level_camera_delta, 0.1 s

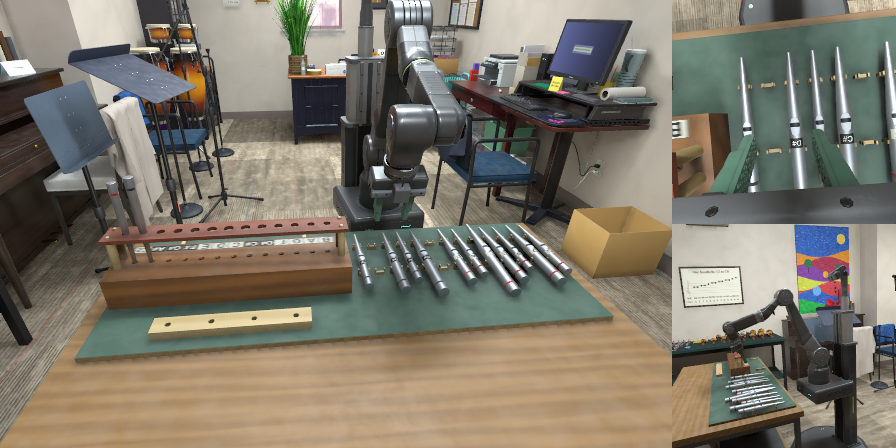R 120 388 750, -4 94 33, 100 1 9, 51. Base. Camera 541, 0 48 88, 100 0 0

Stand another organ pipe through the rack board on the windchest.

R535526497513499500475 B500500500
